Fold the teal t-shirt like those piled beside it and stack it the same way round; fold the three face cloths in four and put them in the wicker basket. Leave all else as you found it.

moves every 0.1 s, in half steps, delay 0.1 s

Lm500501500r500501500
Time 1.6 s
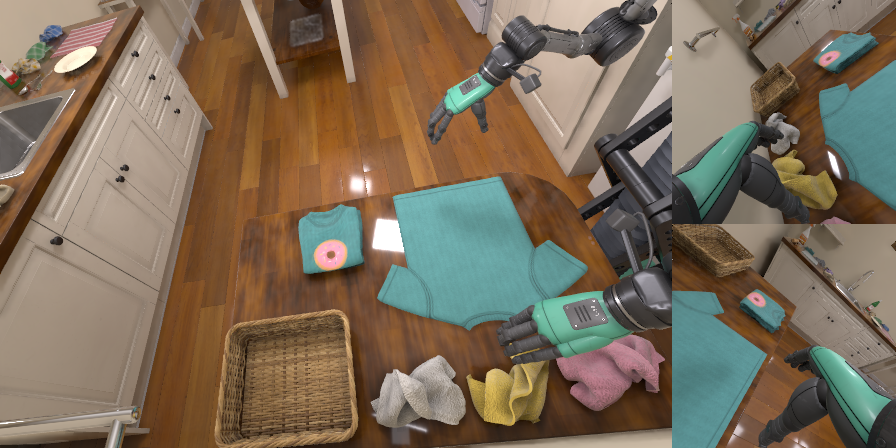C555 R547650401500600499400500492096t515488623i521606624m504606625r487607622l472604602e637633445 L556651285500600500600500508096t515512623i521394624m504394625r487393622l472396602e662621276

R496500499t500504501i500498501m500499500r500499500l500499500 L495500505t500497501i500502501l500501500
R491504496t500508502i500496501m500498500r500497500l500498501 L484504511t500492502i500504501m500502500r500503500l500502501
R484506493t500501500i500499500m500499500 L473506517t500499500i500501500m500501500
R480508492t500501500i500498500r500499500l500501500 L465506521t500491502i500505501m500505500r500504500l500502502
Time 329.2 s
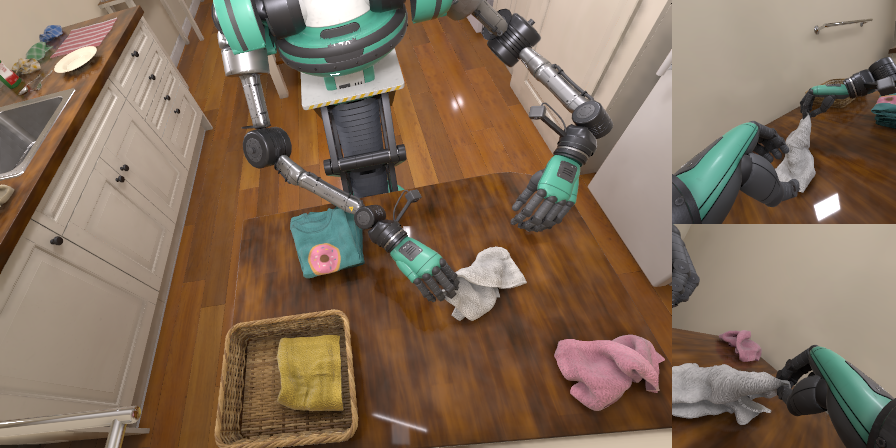C555 R527673316547578459543439434000t514546621i525554625m504557625r487549622l472551609e428638403 L569664350451586485529533590040t515481625i521426625m504426625r487425622l472424609e589634461

R500462502e513462514 Le485470497
R500468500e510466510 Le487474496
R500470500e508470509 L500500500e489476496
R500476502e508476509 L500500500e491480498
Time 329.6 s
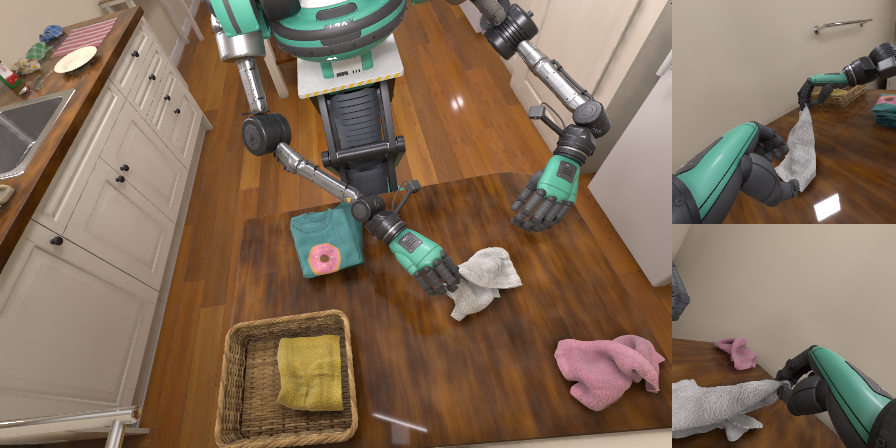C555 R527665316547578459543439434000t514546621i525554625m504557625r487549622l472551609e431630406 L569664350451586485529533590040t515481625i521426625m504426625r487425622l472424609e586628460

R500480500e506482509 Le493484497
R500488500e505490507 L500498500
R500494500e505496505
Re503500504
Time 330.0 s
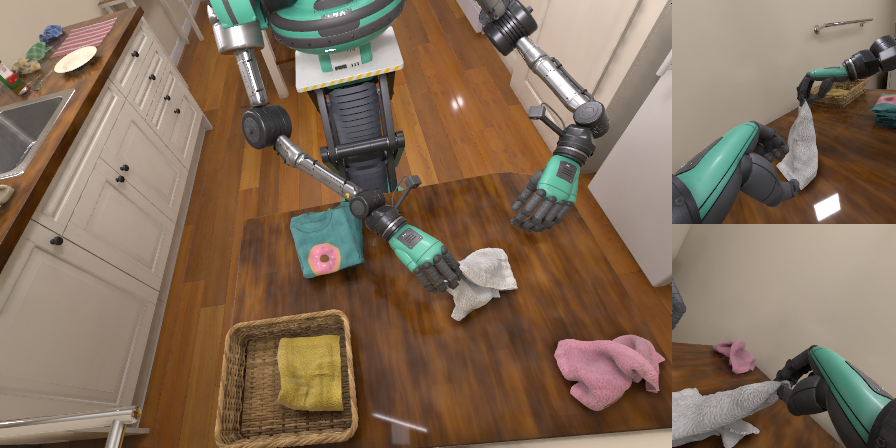C555 R527662316547578459543439434000t514546621i525554625m504557625r487549622l472551609e432626408 L569664350451586485529533590040t515481625i521426625m504426625r487425622l472424609e585624459

hold
hold
hold
R500488502500500502500 L500498502500498502500
R503480506501502506500 L501496504501496506500
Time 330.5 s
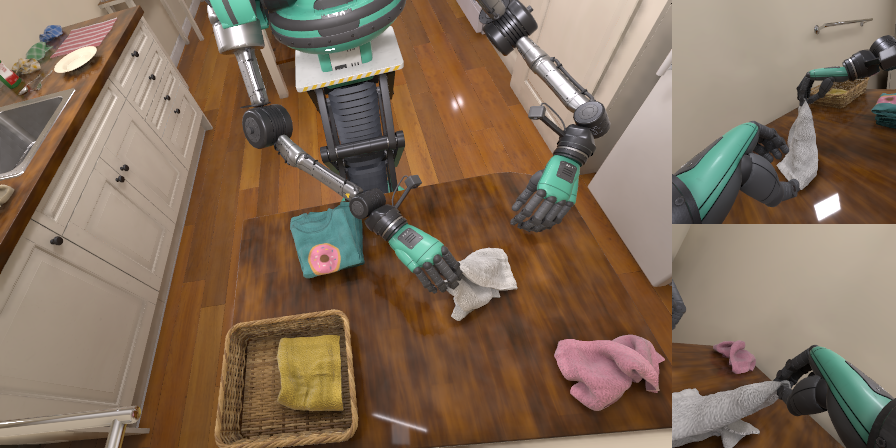C555 R527662316547578459543439434000t514546621i525554625m504557625r487549622l472551609e433626408 L569664350451586485529533590040t515481625i521426625m504426625r487425622l472424609e585624459

R504472509502502508500 L503496504502494508500
R504470509503502507500 L503496504502492508500
R504466509504502509500 L503498504502490510500
R504464509502502512500 L503496504504490511500
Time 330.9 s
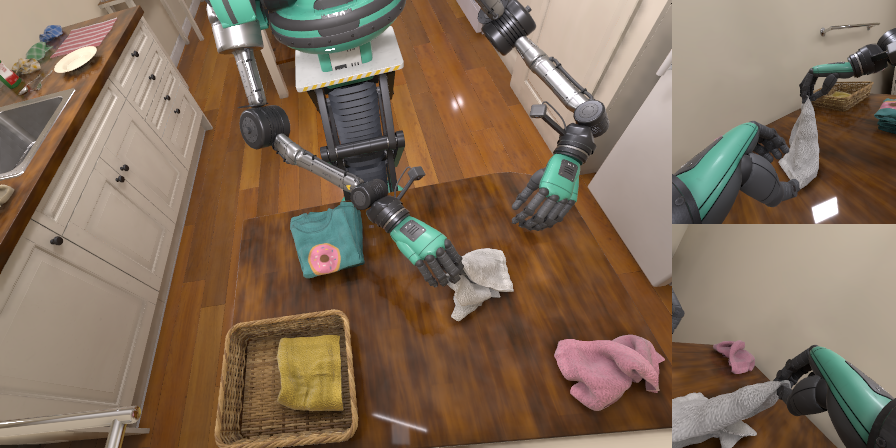C555 R528657318543581460545442432000t514546621i525554625m504557625r487549622l472551609e431625407 L569663351447583483524533591040t515481625i521426625m504426625r487425622l472424609e584624461

R504460511502502512500 L503496506505490513500
R505458513504502511500 L503496506505488513500
R505454513505502513500 L503496506503488514500
R503454514503504514500 L503496506503488514500
